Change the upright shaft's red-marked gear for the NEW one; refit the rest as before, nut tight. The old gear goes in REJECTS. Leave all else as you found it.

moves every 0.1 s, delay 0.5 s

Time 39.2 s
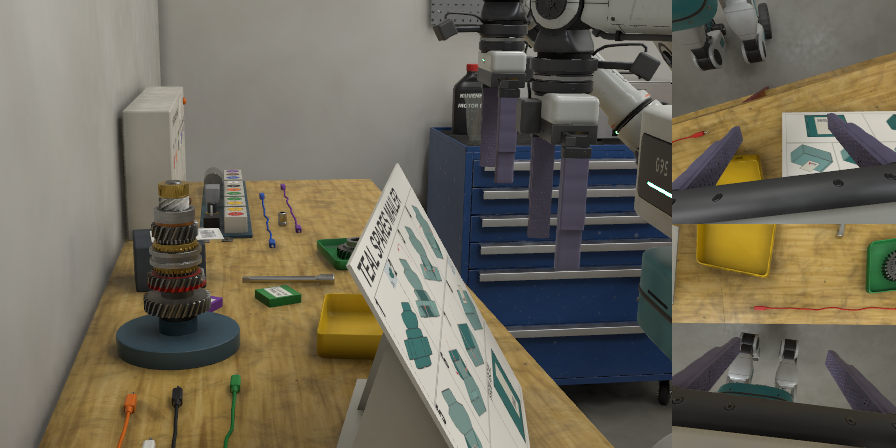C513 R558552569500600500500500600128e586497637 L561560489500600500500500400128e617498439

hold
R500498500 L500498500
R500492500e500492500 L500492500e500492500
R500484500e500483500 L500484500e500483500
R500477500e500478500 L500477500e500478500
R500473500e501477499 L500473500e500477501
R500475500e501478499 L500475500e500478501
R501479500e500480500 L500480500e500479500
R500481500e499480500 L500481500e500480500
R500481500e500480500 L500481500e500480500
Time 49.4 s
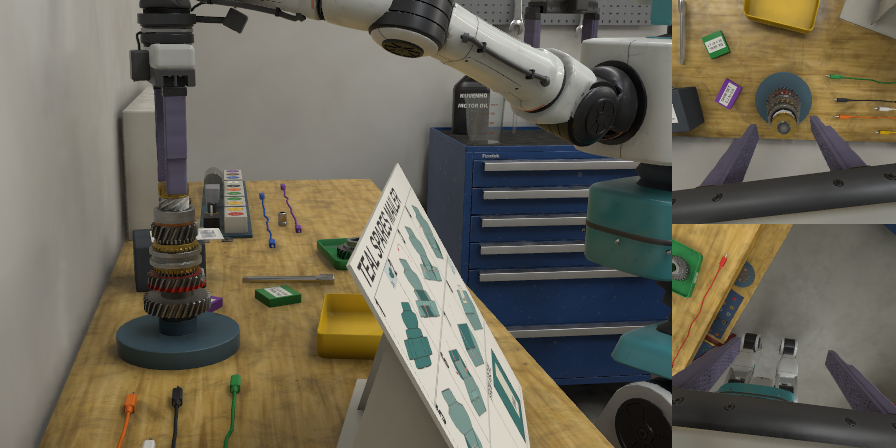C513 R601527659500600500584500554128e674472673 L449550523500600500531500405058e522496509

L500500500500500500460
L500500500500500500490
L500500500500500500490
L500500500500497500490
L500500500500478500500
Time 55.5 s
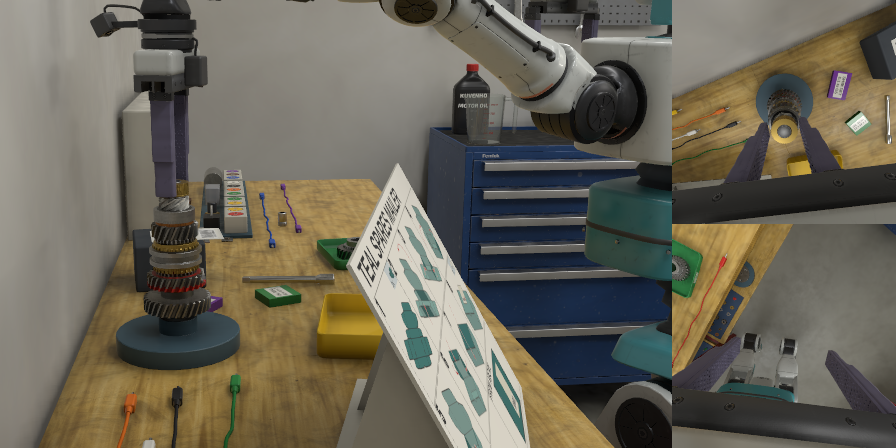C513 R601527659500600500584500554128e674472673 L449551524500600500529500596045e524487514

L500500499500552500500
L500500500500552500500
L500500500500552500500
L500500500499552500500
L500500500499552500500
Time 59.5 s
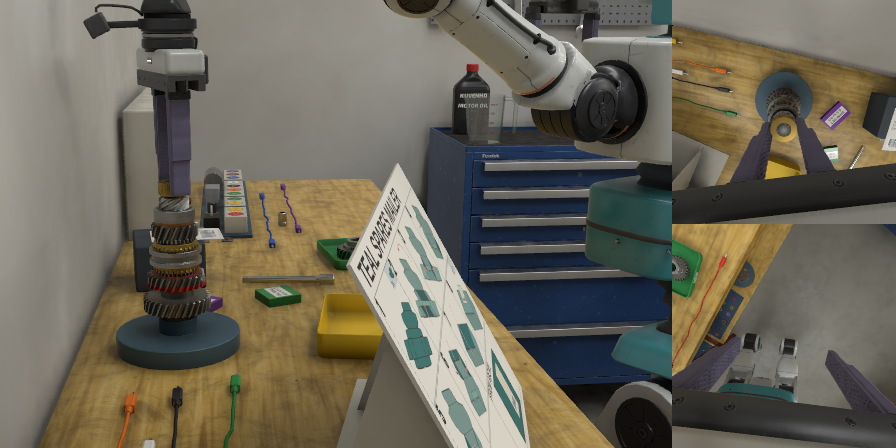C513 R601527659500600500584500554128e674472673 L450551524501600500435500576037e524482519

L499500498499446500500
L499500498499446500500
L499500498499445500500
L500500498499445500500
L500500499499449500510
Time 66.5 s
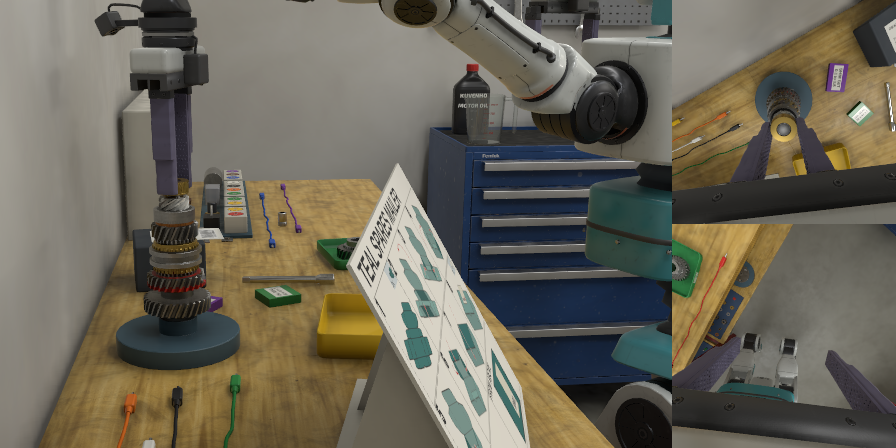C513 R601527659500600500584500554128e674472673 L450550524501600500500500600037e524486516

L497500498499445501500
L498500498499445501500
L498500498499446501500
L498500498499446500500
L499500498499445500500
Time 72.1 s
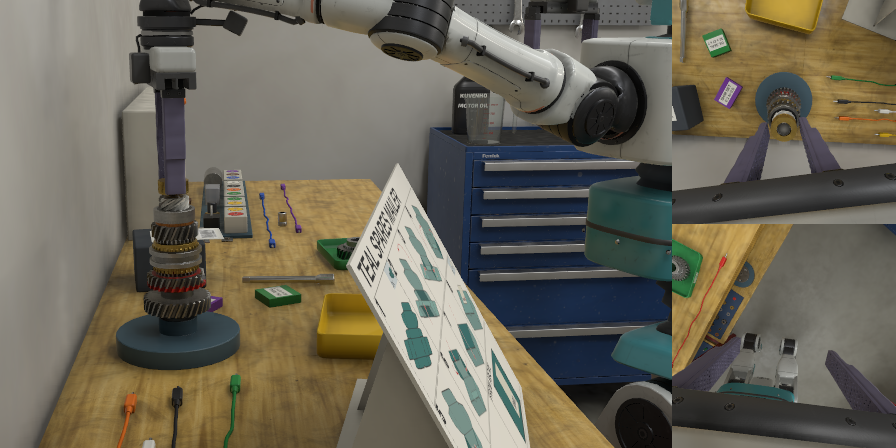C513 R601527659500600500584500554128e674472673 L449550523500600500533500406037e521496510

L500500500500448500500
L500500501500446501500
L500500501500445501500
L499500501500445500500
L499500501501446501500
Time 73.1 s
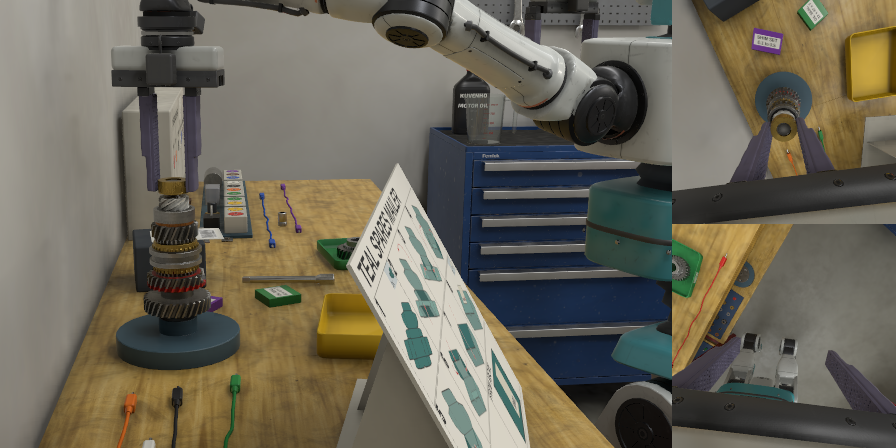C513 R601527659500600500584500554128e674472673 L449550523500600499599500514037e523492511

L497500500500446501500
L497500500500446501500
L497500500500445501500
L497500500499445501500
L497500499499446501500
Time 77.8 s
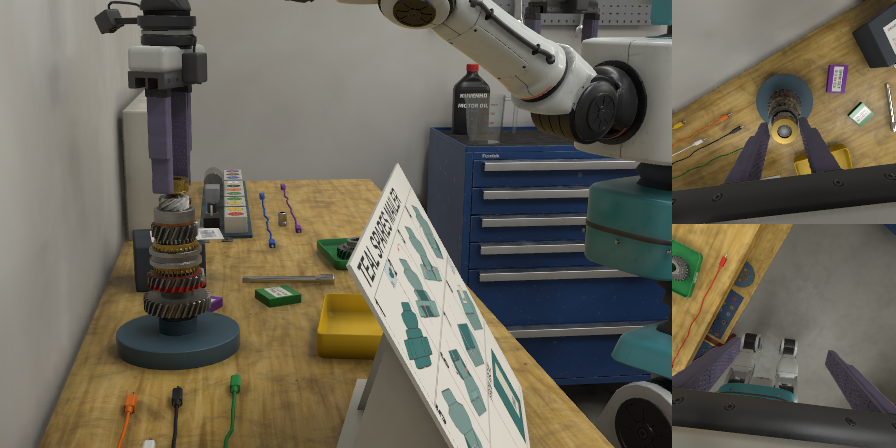C513 R601527659500600500584500554128e674472673 L449550524500600500521500598045e524487514

L500500499500500500490
L500500499500496500490
L500500499500477500490
L500500499500458500500
L500499500500449500500
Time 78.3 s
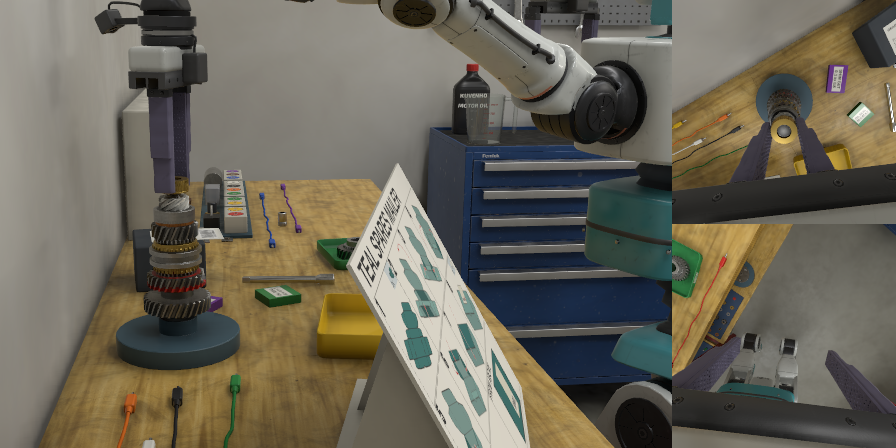C513 R601527659500600500584500554128e674472673 L449550524500600500521500598037e524487514

L500499500500447500500
L500499500500446500500
L500499500500446500500
L499499500500447500500
L499499500500447500500
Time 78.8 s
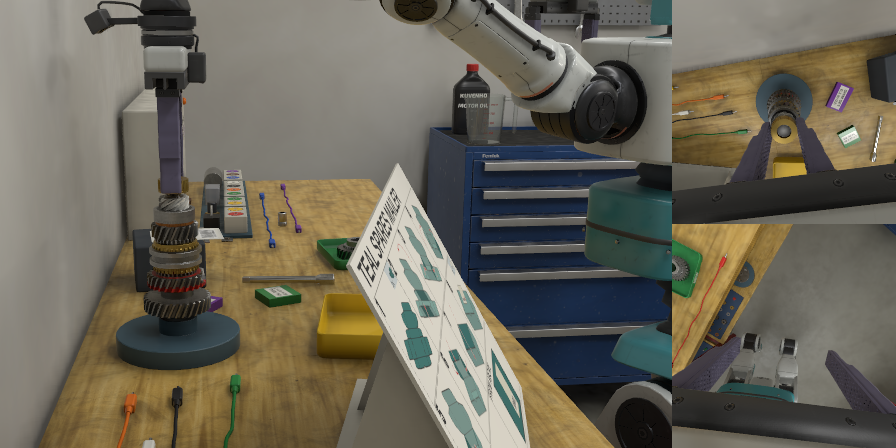C513 R601527659500600500584500554128e674472673 L449550524500600500469500595037e524485516

L499499500500447501500
L499499500500447501500
L499499500500447501500
L499499500500447501500
L498498501500447501500
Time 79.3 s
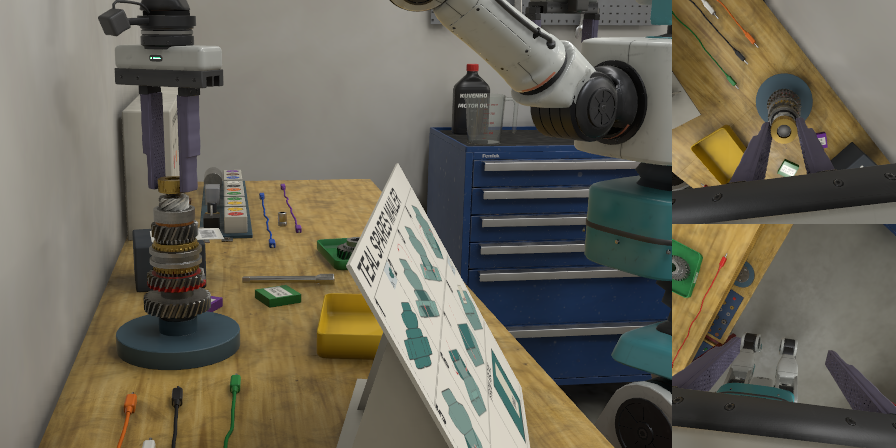C513 R601527659500600500584500554128e674472673 L449550523500600500403500524037e524481521

L498498500500447501500
L498499500500447501500
L498499500500450500500
L498499500500469500500
L498499500500489501500
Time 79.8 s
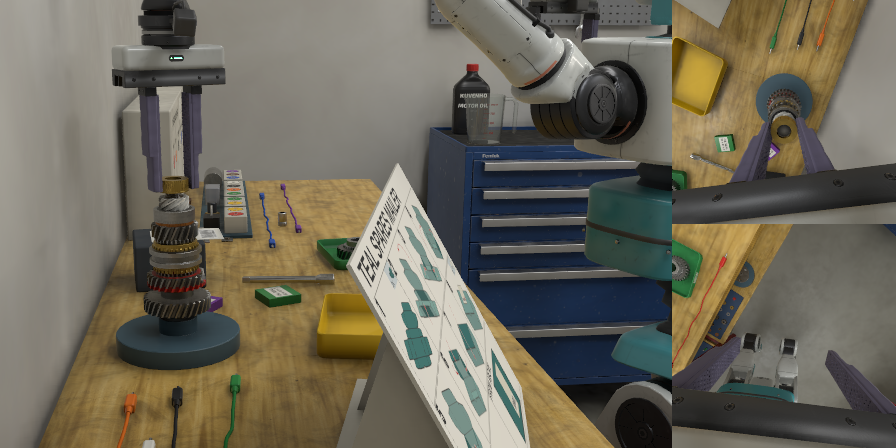C513 R601527659500600500584500554128e674472673 L449549523500600500428500430037e524477527

hold
hold
hold
L498499500499501501540
L498499500499501501540
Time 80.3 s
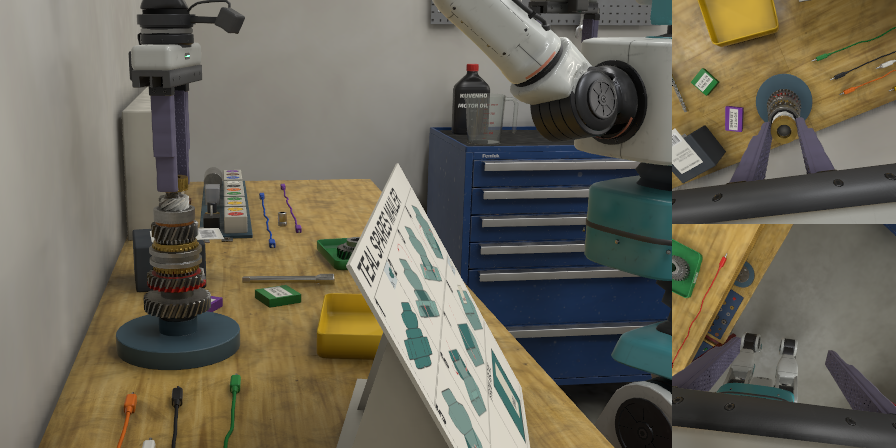C513 R601527659500600500584500554128e674472673 L449549524501600500489500401037e523476532

L498499500500501501540
L498500500500501500540
L499500500500501500540
L500501500500501500520
hold
hold
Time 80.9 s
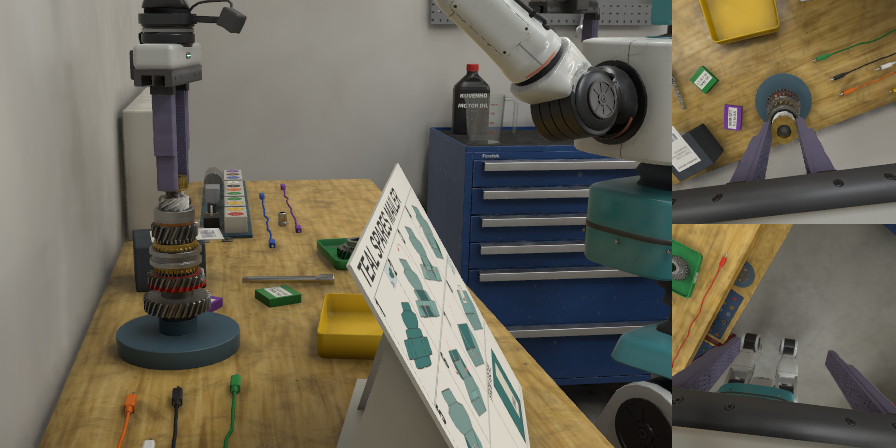C513 R601527659500600500584500554128e674472673 L449549524500600499489499401040e524475532

L500506500500503500500
L500517500500509500500
L501525500500513500500
L500529500500515500500
L500531499500516500500
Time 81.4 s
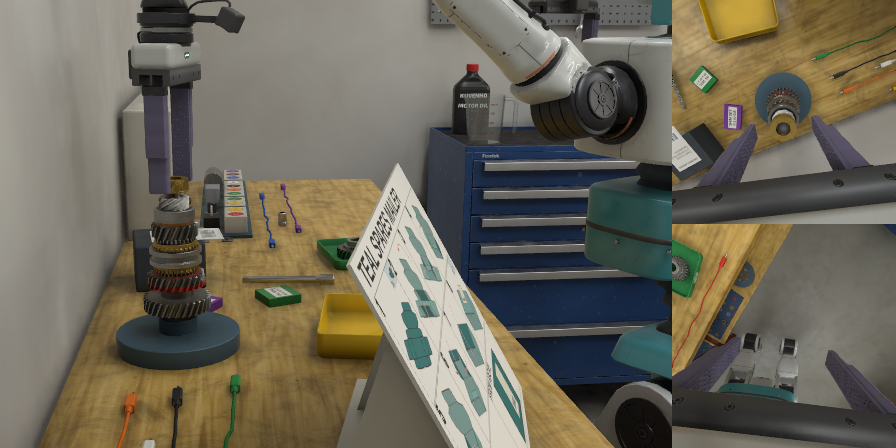C513 R601527659500600500584500554128e674472673 L449549524500600499488499401082e523476532

L500531500500516500500
L500528500500515500500
L500522500500513500500
L500515500500509500500
L500508500
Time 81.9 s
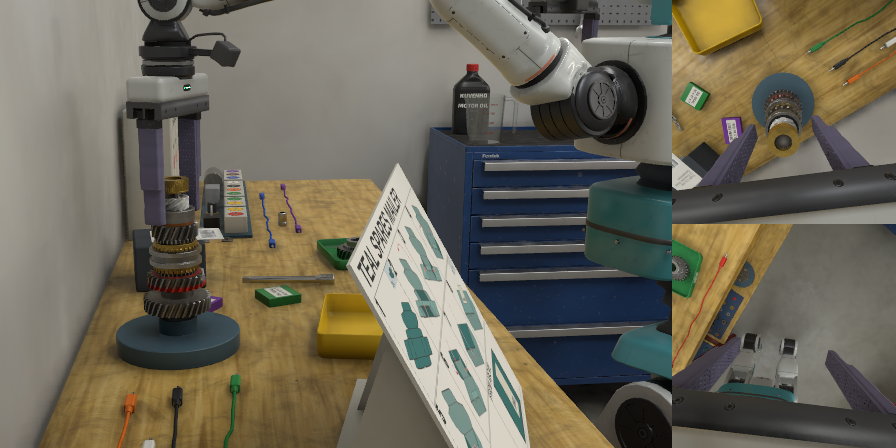C513 R601527659500600500584500554128e674472673 L449562523500600499465499406082e522479529

L500504500
hold
hold
L500500500500500500460
L500500500500500500460
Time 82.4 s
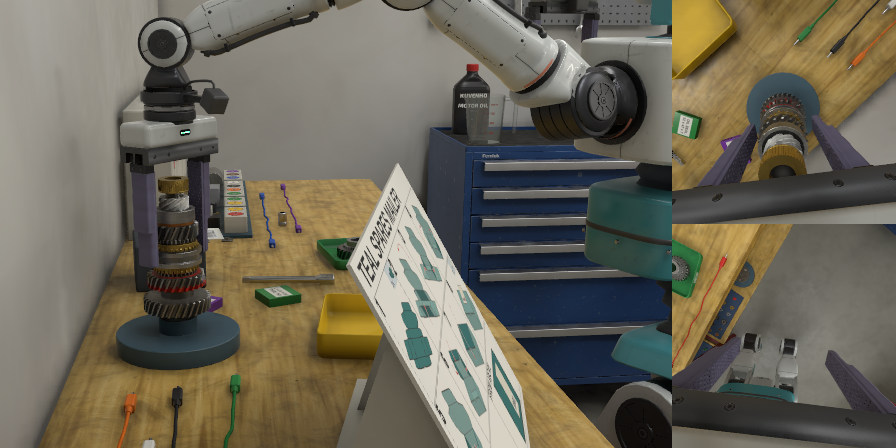C513 R601527659500600500584500554128e674472673 L449573523500600499447499415082e520482527

L500500500500500500460
hold
L500500500500500500460
L500500500500500500490
L500499500500500500490
L500496500500504500490
L500493500500508500500
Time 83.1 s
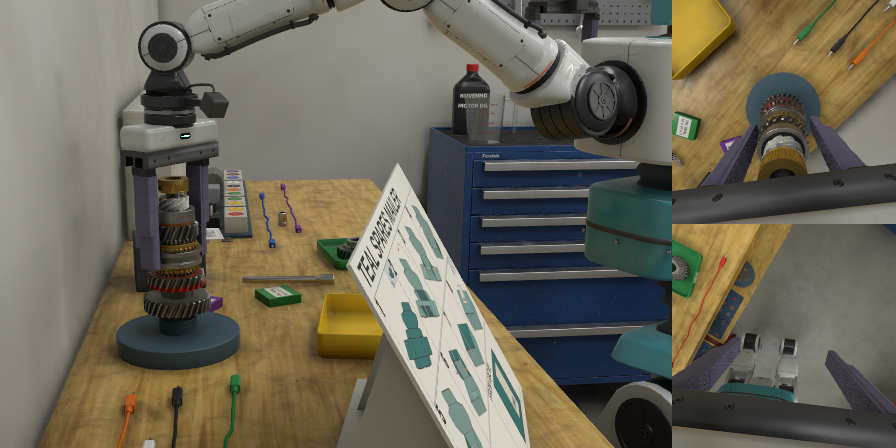C513 R601527659500600500584500554128e674472673 L449573524500600499447499415065e520482527

L499490500500509500500
L500487500500510500500
L500484499500510501500
L499482500500508501500
L500487499500505501500
hold
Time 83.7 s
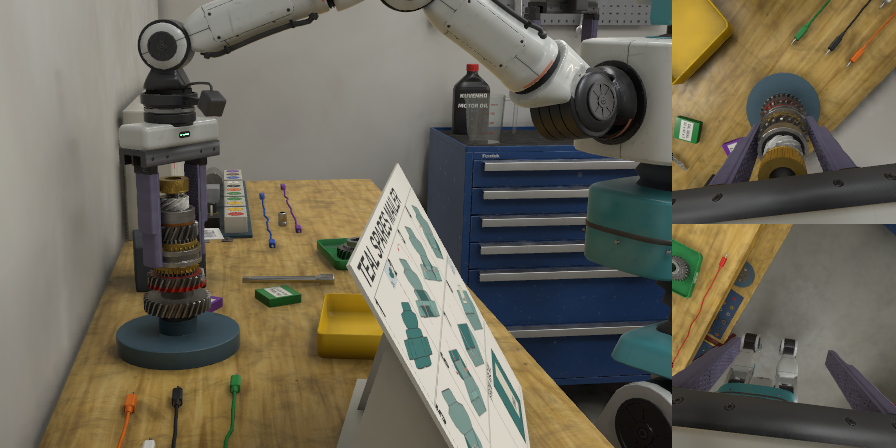C513 R601527659500600500584500554128e674472673 L449573524500600499441500419065e521482526

hold
hold
L500488499
L500478499
L500467500
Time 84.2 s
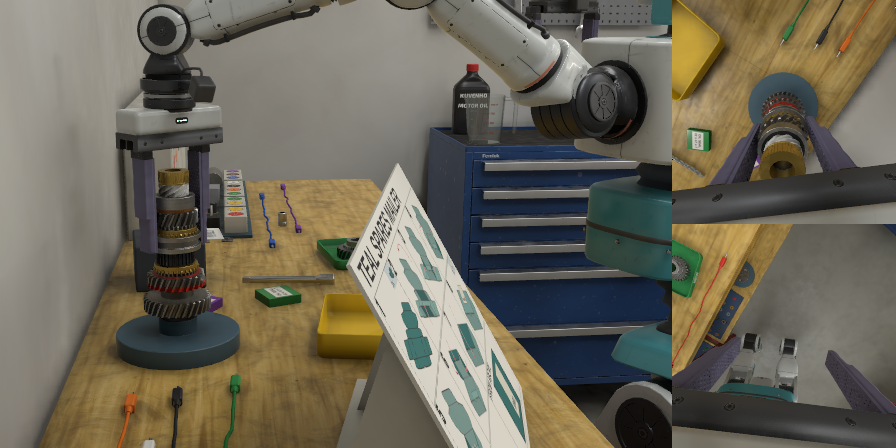C513 R601527659500600500584500554128e674472673 L449569524500600500430500428065e522481525

L500460501
L501454501
L501455501
L503464501
L504475502
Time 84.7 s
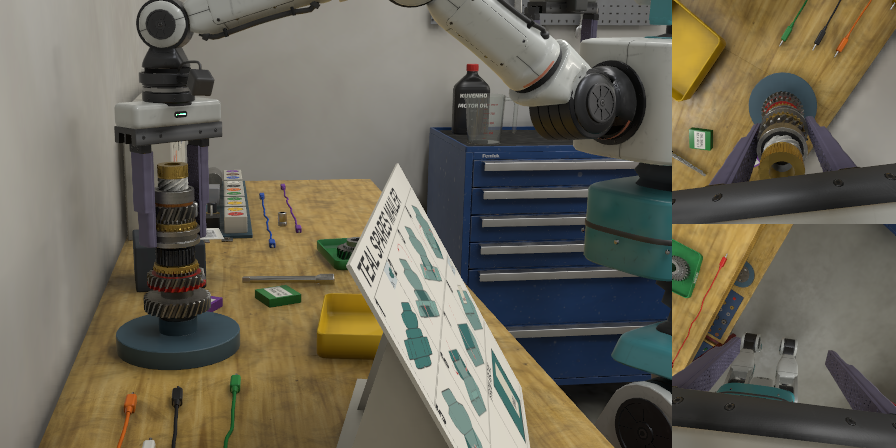C513 R601527659500600500584500554128e674472673 L449563523500600500430499428065e523479526

L504484504500504500500
L505491504500510500500
L506496504500514500500
L508498505500517500500
L509499507500519500500
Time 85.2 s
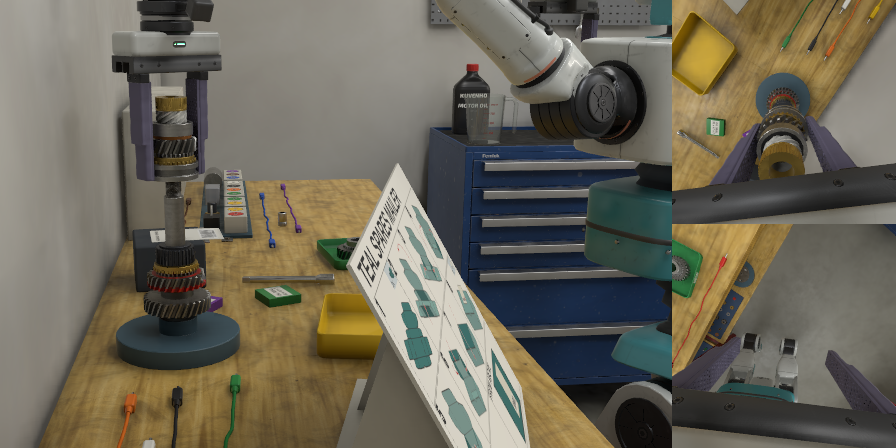C513 R601527659500600500584500554128e674472673 L449543524500600500431499428065e525475529

L510501507500519500500
L510502507500519500500
L510503507500519500500
L510502508500518500500
L510502507500518499500
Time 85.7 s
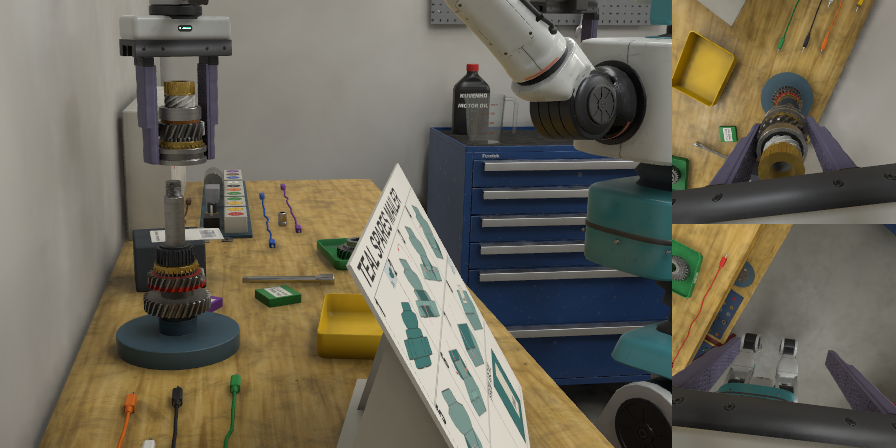C513 R601527659500600500584500554128e674472673 L452541526500600500415499447065e528473527

L510503507500519499500
L510504507500519500500e505503485
L509504507500518500500e505505483
L509504506501518500500e504503489
L509504506500519500500e505501492
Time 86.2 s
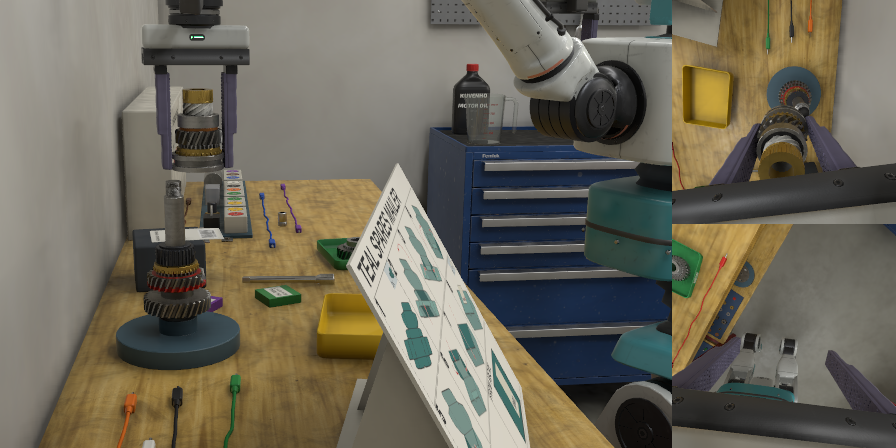C513 R601527659500600500584500554128e674472673 L457544530500600499402499480065e533471523

L509504506500519500500e504502493
L508504506500519500500
L508505506500519500500
L508506506500518500500
L508507506500518499500
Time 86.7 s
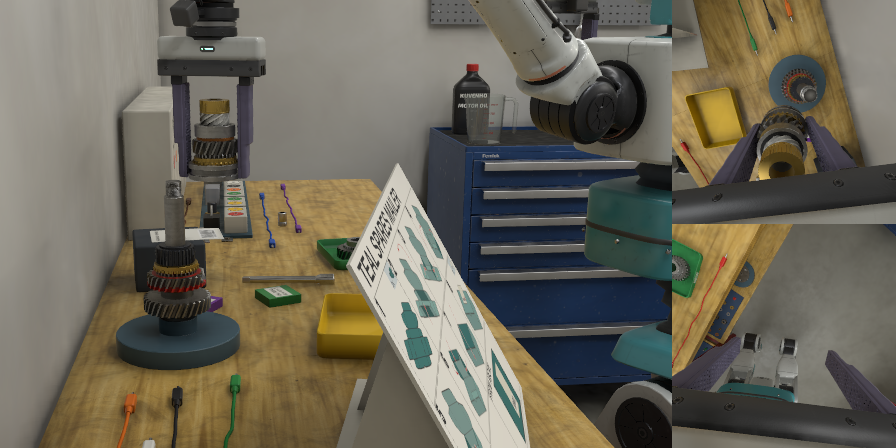C513 R601527659500600500584500554128e674472673 L462548533500600500401500516065e535472517

L507506505500519500500
L507506505500519500500
L507507504500518500500
L507508504500518500500
L507507505500519500500
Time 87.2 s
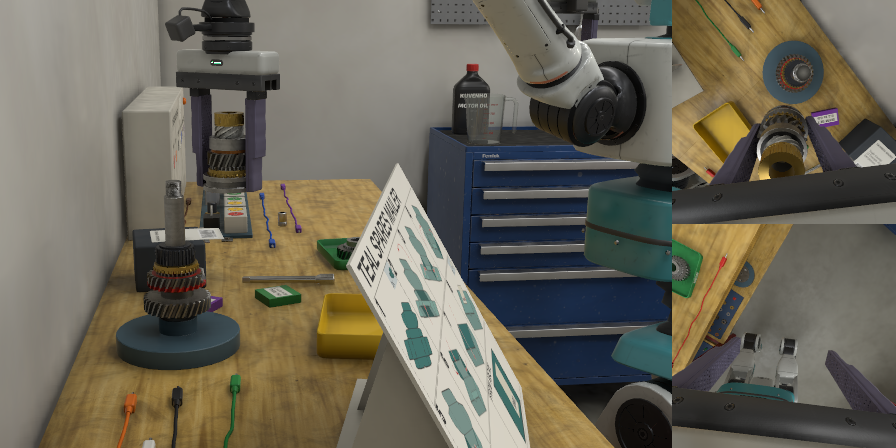C513 R601527659500600500584500554128e674472673 L466553537500600499413500550065e537474513

L507507505500519500500
L506507505500519500500
L506508504500518500500
L507508504500518500500
L507508504500519500500
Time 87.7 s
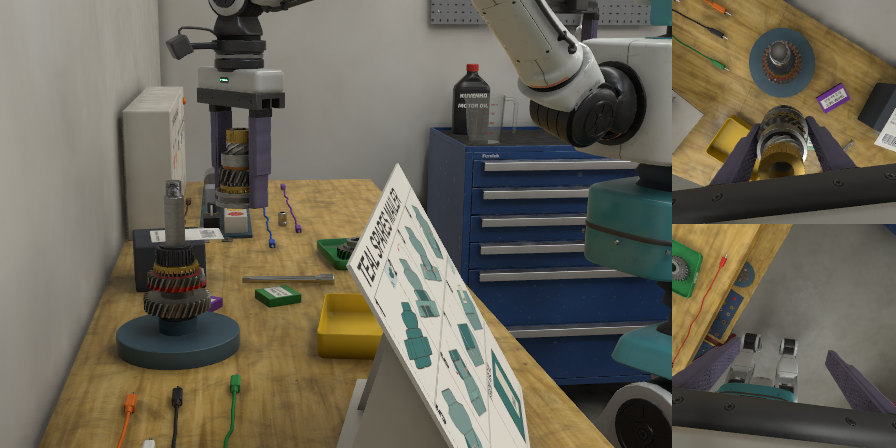C513 R601527659500600500584500554128e674472673 L470559539500600499437500577065e537477509

L506507504500519500500
L505508504500519499500
L505508504500518500500
L506508504500518500500
L505508503500519500500
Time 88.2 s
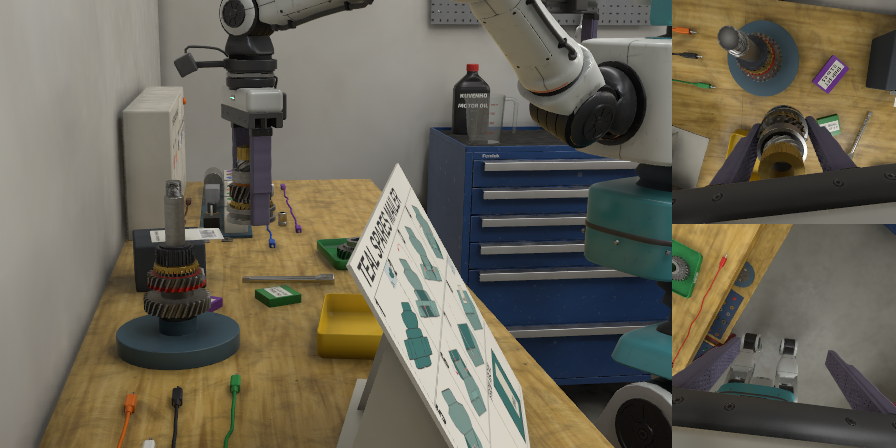C513 R601527659500600500584500554128e674472673 L473564542500600500468500595065e537480505

L505508503500519500500
L504508503500518500500
L504508503500518500500
L504508503500518500500
L504508503500517500500
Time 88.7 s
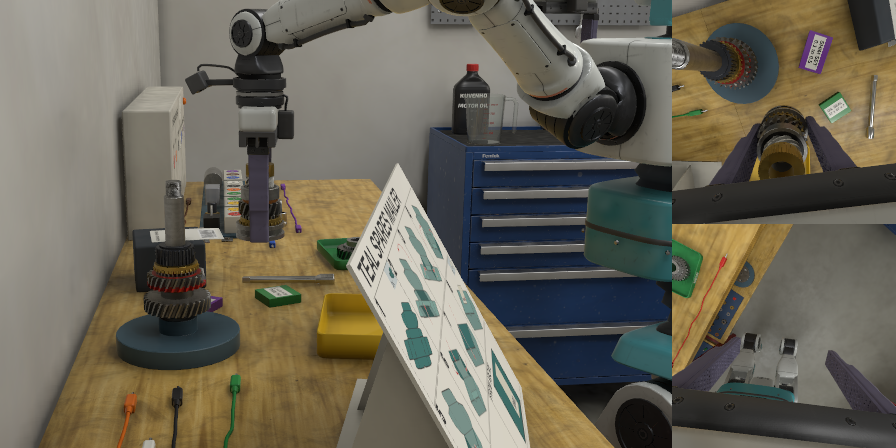C513 R601527659500600500584500554128e674472673 L475571544500600500504500600065e536484503

L504508502500513500500
L504509502500508500500
L504515503
L504521503
L504525502
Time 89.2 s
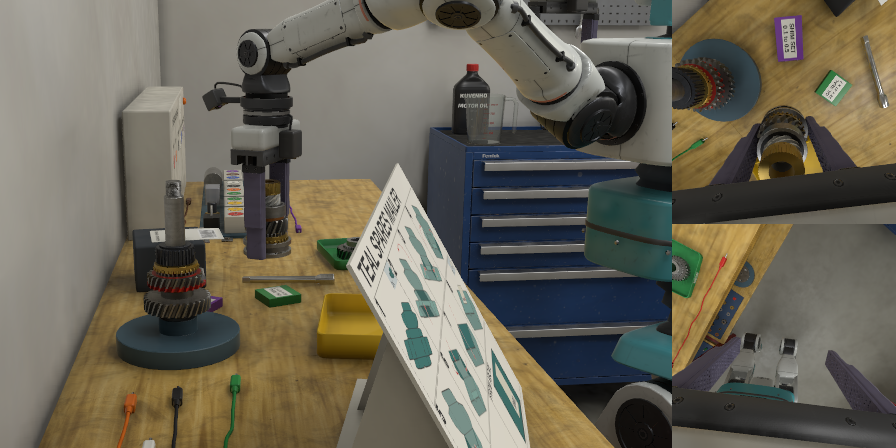C513 R601527659500600500584500554128e674472673 L477577545500600500539500592065e534488501

L503525502
L502526501
L501525501
L500520500
L500514500
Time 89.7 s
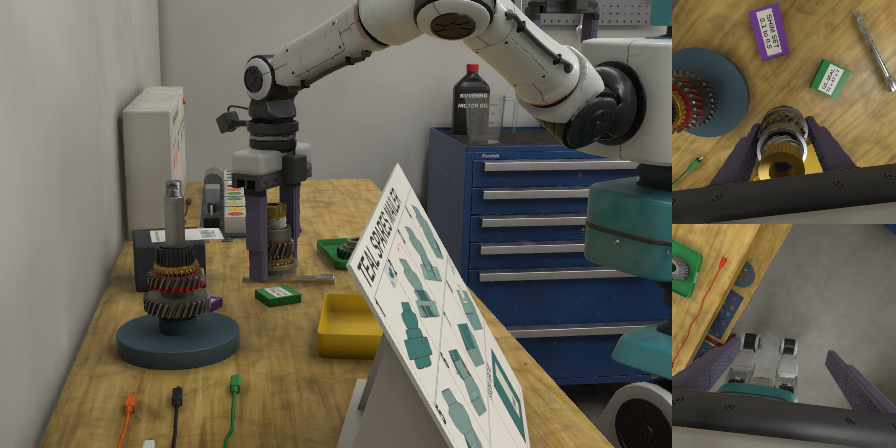C513 R601527659500600500584500554128e674472673 L479587547500600500548500588065e531491502

L501505500
L501500500
hold
hold
L501502500500501500517
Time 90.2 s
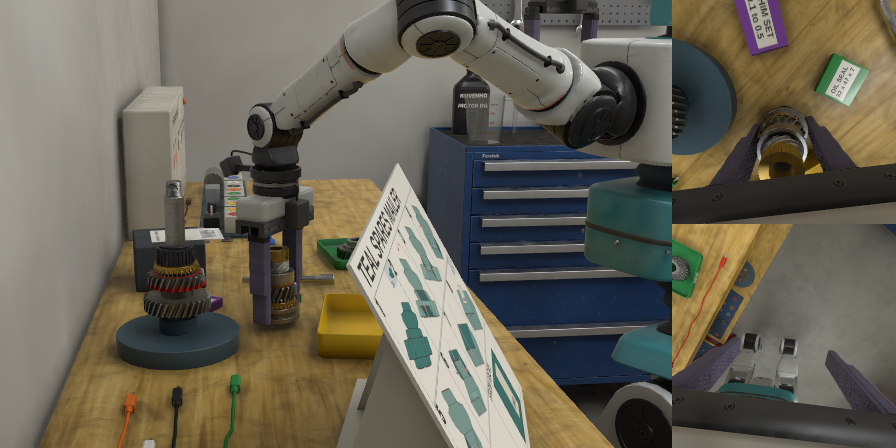C513 R601527659500600500584500554128e674472673 L480602547500600500548500588065e527496503

hold
hold
hold
hold
hold
